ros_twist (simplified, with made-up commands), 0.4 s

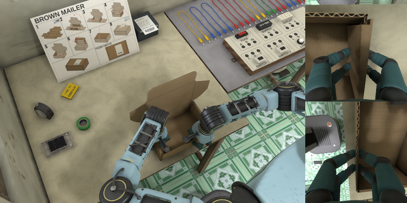R 360 17 59, 11 0 -99, 99 -7 11, 0, tips 18 -5 130, 19 7 131, -19 6 131, -19 -6 130. L 447 159 29, 0 -1 -100, 8 100 -1, 19, tips 18 18 129, 19 -17 129, -19 -17 129, -19 18 130. Base. Camera 94 435 1098, 42 -30 -86, -53 -85 3

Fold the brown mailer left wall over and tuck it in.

right_twist: {linear: {x: 0.001, y: 0.001, z: 0.000}, angular: {x: 0.00, y: 0.00, z: 0.00}}
right_gripper: {position: 0.000}
right_thumb: {thumb_x: 0.000, thumb_y: 0.000, thumb_z: 0.000}
right_index: {index_x: 0.000, index_y: 0.000, index_z: 0.000}
right_middle: {middle_x: 0.000, middle_y: 0.000, middle_z: 0.000}
right_ring: {ring_x: 0.000, ring_y: 0.000, ring_z: 0.000}
left_twist: {linear: {x: -0.001, y: 0.002, z: 0.009}, angular: {x: 0.00, y: 0.00, z: 0.00}}
left_gripper: {position: 0.000}
left_thumb: {thumb_x: 0.000, thumb_y: -0.010, thumb_z: -0.003}
left_index: {index_x: 0.000, index_y: 0.003, index_z: -0.003}
left_middle: {middle_x: 0.000, middle_y: 0.003, middle_z: -0.003}
left_ring: {ring_x: 0.000, ring_y: -0.009, ring_z: -0.004}
cmd_vel: {linear: {x: 0.000, y: 0.000}, angular: {z: 0.000}}
